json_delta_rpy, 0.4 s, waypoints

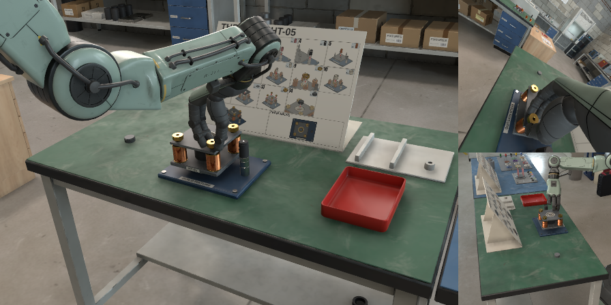R 614 93 111, 0 -1 -100, 5 100 -1, 19, tips 19 38 149, 31 75 150, 8 77 150, -13 48 80. Base. Camera 18 -589 565, 60 64 -47, 71 -71 -5

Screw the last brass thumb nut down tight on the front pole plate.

{"arm": {"position": {"x": -0.5, "y": 0.4, "z": 0.0}, "rotation": {"roll": 0.4, "pitch": -0.3, "yaw": -37.0}, "grip": 0.01, "thumb": {"thumb_x": 2.0, "thumb_y": 15.3, "thumb_z": -4.8}, "index": {"index_x": -1.8, "index_y": -10.0, "index_z": -3.2}, "middle": {"middle_x": -0.4, "middle_y": -10.7, "middle_z": -4.0}, "ring": {"ring_x": 0.0, "ring_y": 0.0, "ring_z": -4.0}}}
